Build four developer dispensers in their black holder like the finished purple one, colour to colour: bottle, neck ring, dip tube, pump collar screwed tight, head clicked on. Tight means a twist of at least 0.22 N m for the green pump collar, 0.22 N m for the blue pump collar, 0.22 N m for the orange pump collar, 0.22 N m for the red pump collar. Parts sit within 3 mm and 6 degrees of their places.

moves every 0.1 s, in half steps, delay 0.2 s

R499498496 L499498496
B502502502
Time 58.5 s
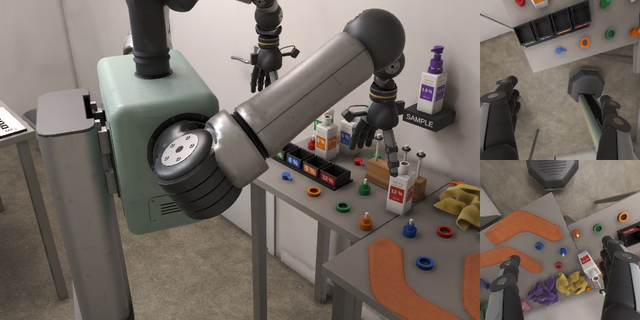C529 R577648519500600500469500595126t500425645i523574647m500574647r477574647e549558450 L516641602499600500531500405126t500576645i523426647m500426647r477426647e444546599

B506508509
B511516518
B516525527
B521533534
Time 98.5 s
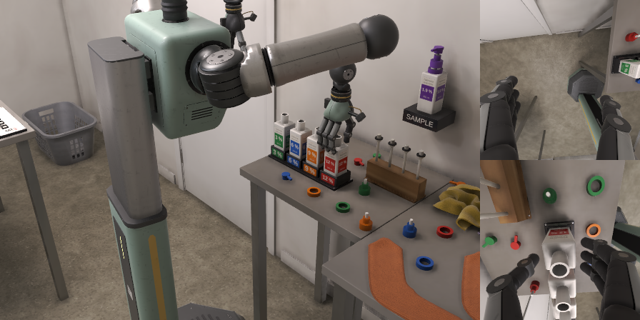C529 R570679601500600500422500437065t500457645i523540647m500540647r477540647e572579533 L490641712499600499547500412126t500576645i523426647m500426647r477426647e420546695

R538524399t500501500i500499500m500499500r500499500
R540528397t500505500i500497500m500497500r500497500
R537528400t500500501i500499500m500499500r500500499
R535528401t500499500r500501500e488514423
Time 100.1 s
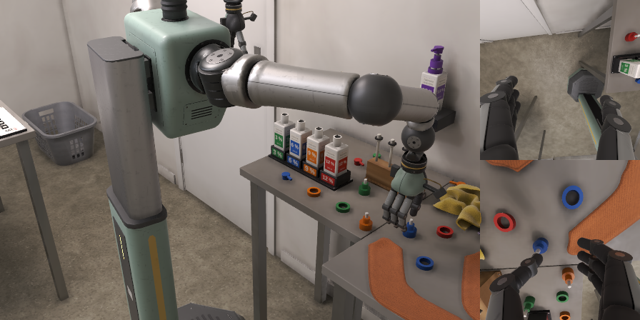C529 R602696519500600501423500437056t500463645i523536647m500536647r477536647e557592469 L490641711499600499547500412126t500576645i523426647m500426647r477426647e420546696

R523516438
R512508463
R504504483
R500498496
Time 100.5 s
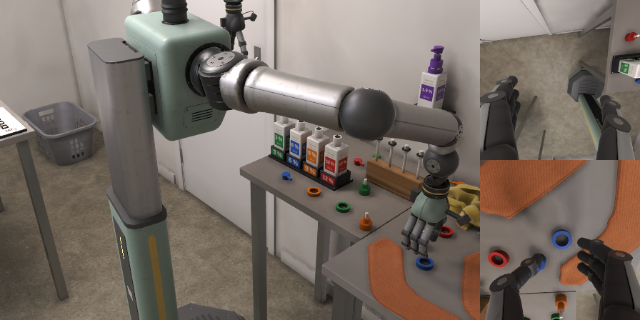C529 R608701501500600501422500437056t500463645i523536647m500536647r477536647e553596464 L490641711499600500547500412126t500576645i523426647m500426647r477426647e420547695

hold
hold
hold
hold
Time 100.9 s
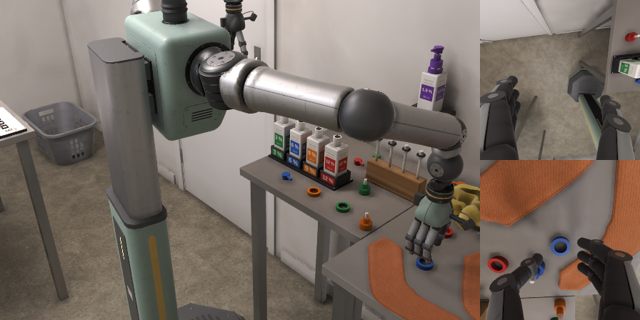C529 R609702498500600500422500437056t500463645i523536647m500536647r477536647e553596464 L490641711499600500547500412126t500576645i523426647m500426647r477426647e420547695

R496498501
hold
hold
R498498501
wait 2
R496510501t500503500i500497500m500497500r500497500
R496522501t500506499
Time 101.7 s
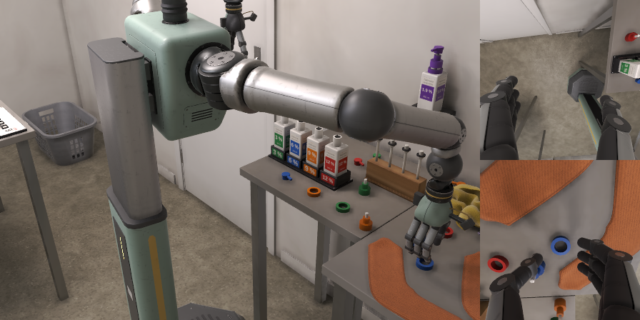C529 R609702499500600500422500437056t500463645i523536647m500536647r477536647e553596464 L490641711499600500547500412126t500576645i523426647m500426647r477426647e420547695

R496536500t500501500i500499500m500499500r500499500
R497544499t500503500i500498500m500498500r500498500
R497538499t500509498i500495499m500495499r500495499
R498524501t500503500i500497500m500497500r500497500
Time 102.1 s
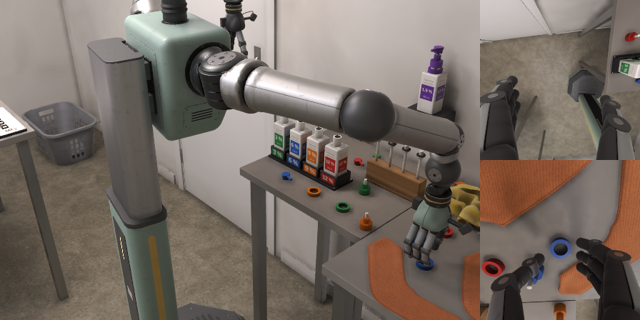C529 R609706499500600500422500437050t500466645i523534647m500534647r477534647e554597465 L490641711499600500547500412126t500576645i523426647m500426647r477426647e420547695

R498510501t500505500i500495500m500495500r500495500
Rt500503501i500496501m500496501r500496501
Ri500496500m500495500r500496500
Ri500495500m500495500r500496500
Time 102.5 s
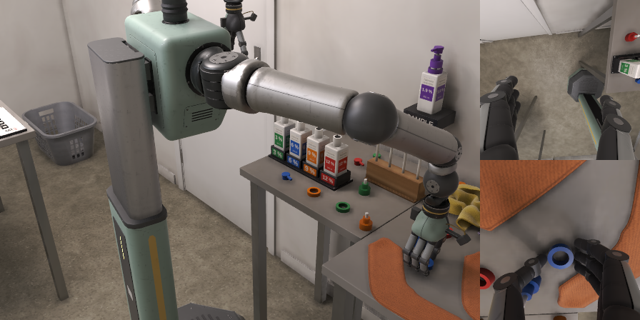C529 R609713499500600500422500437043t500470644i523531646m500531646r477530646e555599467 L490641711499600500547500412126t500576645i523426647m500426647r477426647e420547695

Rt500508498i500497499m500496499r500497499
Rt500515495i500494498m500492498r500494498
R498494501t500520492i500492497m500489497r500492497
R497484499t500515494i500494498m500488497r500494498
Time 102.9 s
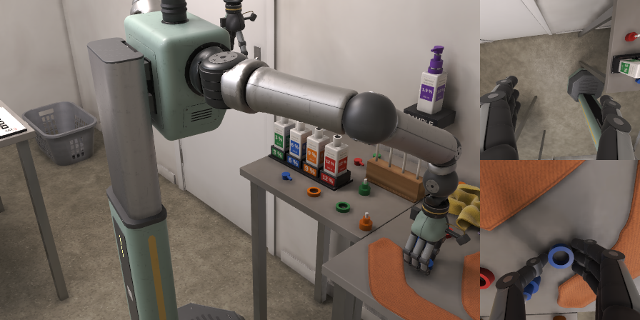C529 R609712499500600500422500437039t500472645i523526646m500529647r477526646e556599467 L490641711499600499547500412126t500576645i523426647m500426647r477426647e420547695

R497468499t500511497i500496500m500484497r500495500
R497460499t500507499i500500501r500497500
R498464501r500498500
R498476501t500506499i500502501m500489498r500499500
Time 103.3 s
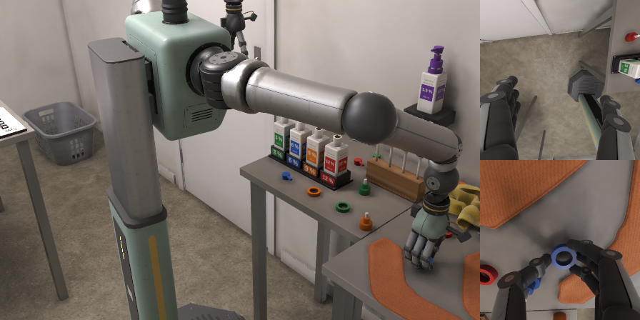C529 R609709499500600500422500437036t500478643i523519644m500532647r477521645e554598466 L491641711499600500547500412126t500576645i523426647m500426647r477426647e420547695

R500486500t500505499i500503501m500491499r500502501
Rt500503499i500504501m500493499r500503501
Rt500502500r500504501
Rt500501500i500503501m500493499
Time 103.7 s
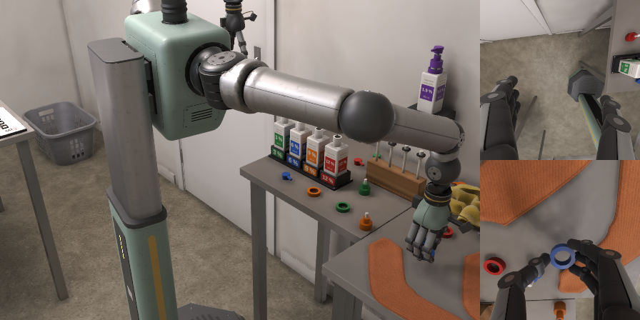C529 R609704499500600500422500437037t500476644i523521645m500531647r477521645e553597464 L490641711499600500547500412126t500576645i523426647m500426647r477426647e420547695

R496498501t500499500m500494499
R492492512i500502500
R486484525
R475470546t500503500m500494499
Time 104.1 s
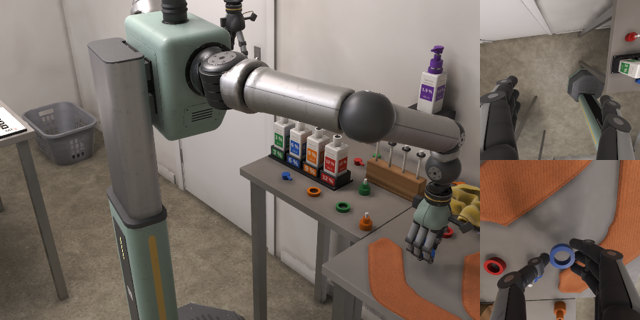C529 R609704499500600500422500437038t500474645i523524646m500530647r477524646e553597464 L490641711499600500547500412126t500576645i523426647m500426647r477426647e420547695

R466460567t500504499
R460452580t500505499i500499500r500499500
R457450583
R457448587t500505499m500494499
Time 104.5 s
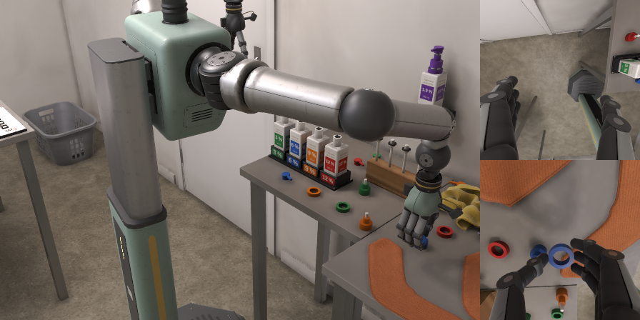C529 R604698509500600500422500437038t500473645i523525646m500529647r477524646e553596465 L490641711499600500547500412126t500576645i523426647m500426647r477426647e420547695

R458448585t500506499i500499500
R458448585t500504499
R456450586e531464552
R458450585t500502500i500501500m500495499r500501500e530450557
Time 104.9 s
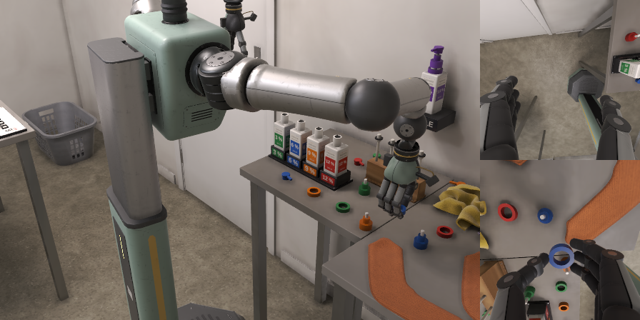C529 R596687527501600500422500437038t500474645i523524646m500529647r477523646e557592469 L490641711499600500547500412126t500576645i523426647m500426647r477426647e420547695

R457448587e529442564
R456452586e526450567
R456456586t500503499e523452570
R455460590e521450582
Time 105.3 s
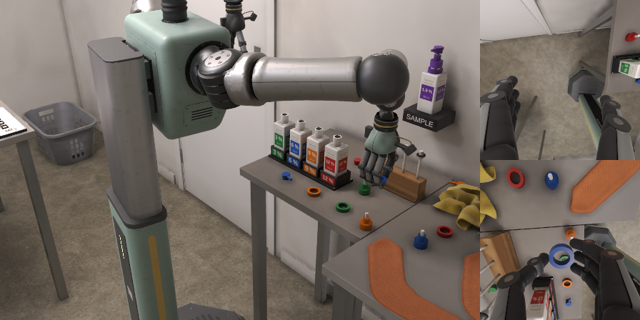C529 R587676546501600500422500437038t500473645i523524646m500529647r477524646e563583481 L490641711499600500547500412126t500576645i523426647m500426647r477426647e420546695

R455466590e518458585
R454474593e517472588
R452480593501500502500e514482593
R454488593e513488594
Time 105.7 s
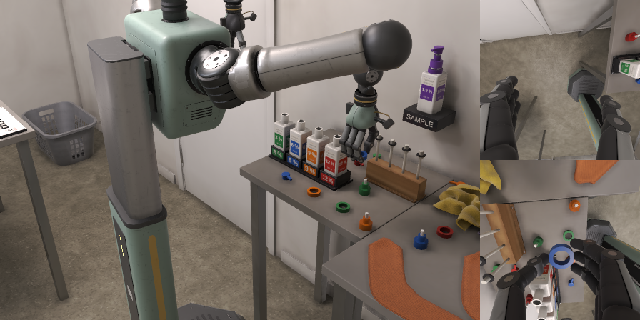C529 R577668566501600500422500437038t500474645i523525646m500529647r477524646e568572497 L490641711499600500547500412126t500576645i523426647m500426647r477426647e420546695

R453492595e508492600
R452496593e502496600
R451498594e496498600
R452500593
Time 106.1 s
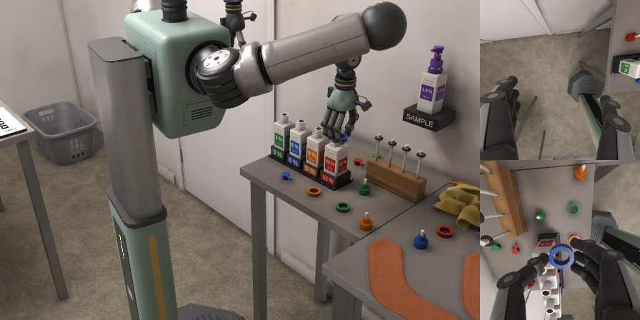C529 R568665587500600500422500437038t500474645i523525646m500529647r477524646e570569518 L490641711499600500547500412126t500576645i523426647m500426647r477426647e420546695

R454500593
R454504593
R455508590
R457510587
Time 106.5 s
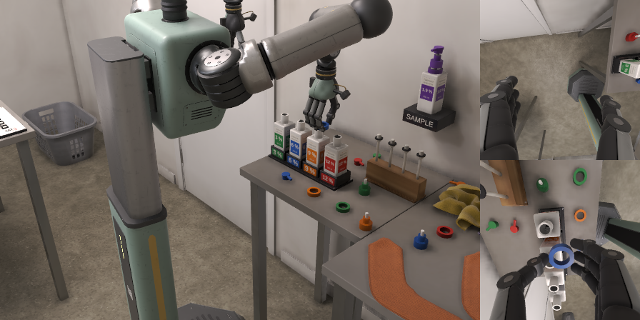C529 R557665609500600500422500437038t500474645i523525646m500529647r477524646e568569540 L490641712499600499547500412126t500576645i523426647m500426647r477426647e420546695

R461512577e466508579
R471510554e473508558
R482506531e482508537
R492502512
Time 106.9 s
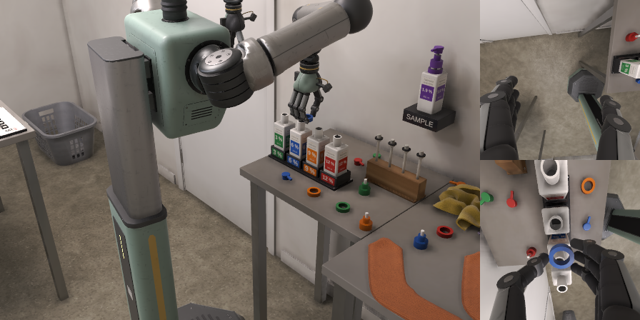C529 R548668629500600500422500437038t500474645i523525646m500529647r477524646e562571560 L490641712499600499547500412126t500576645i523426647m500426647r477426647e420546695

hold
hold
R499498498
hold
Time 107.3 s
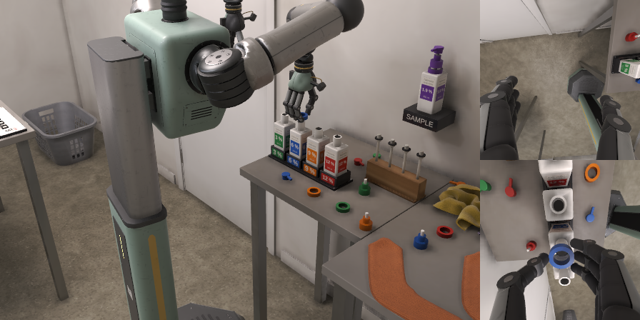C529 R546669633500600500422500437038t500474645i523525646m500529647r477524646e559572565 L490641711499600499547500412126t500576645i523426647m500426647r477426647e420546695

hold
hold
hold
R500498494
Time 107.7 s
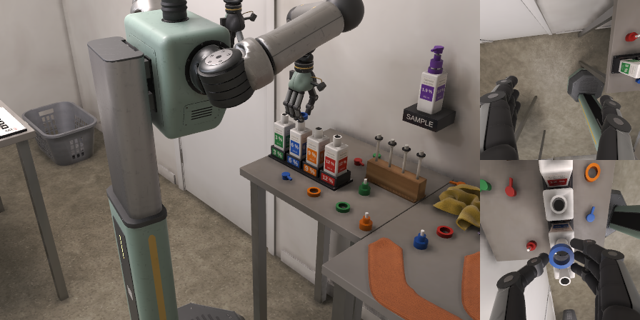C529 R546669634500600500422500437038t500474645i523525646m500529647r477524646e559572565 L490641712499600499547500412126t500576645i523426647m500426647r477426647e420546695

R502498493
hold
hold
R499500496
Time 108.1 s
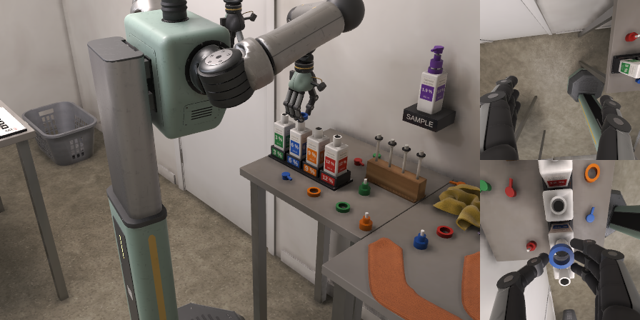C529 R546669633500600500422500437038t500474645i523525646m500529647r477524646e560572565 L490641711499600499547500412126t500576645i523426647m500426647r477426647e420546695

hold
R499502496
R496506495
R496510495
R497512497
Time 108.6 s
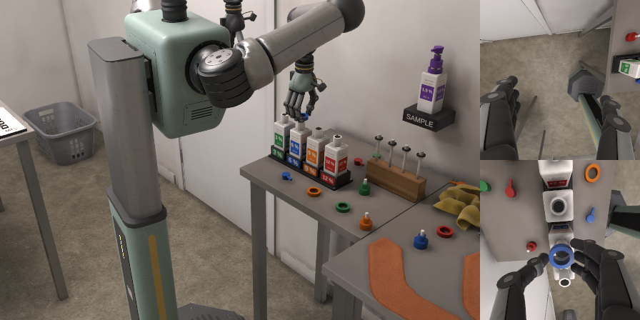C529 R546669633500600500422500437038t500474645i523525646m500529647r477524646e560572564 L490641712499600499547500412126t500576645i523426647m500426647r477426647e420546695

R499512498
R499510498
R499508496
hold
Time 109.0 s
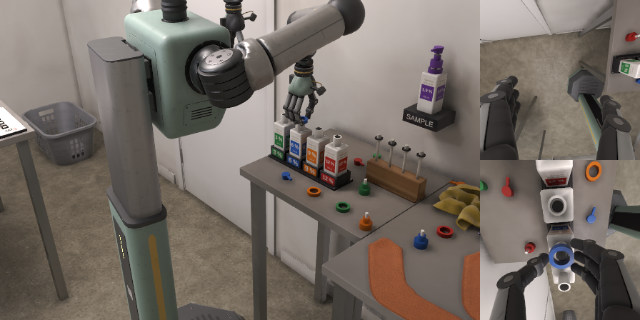C529 R546672633500600500422500437038t500474645i523525646m500529647r477524646e560574565 L490641712499600499547500412126t500576645i523426647m500426647r477426647e420546695

hold
hold
R499510496
R499522498
R499526498
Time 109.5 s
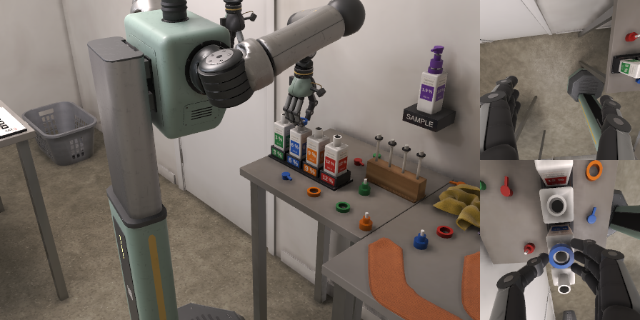C529 R546673633500600500422500437038t500474645i523525646m500529647r477524646e560575565 L490641711499600499547500412126t500576645i523426647m500426647r477426647e420546695

R499522496t500502500m500496499
R499512496t500501500m500499500
Rt500499500m500501500
Ri500501500r500501500
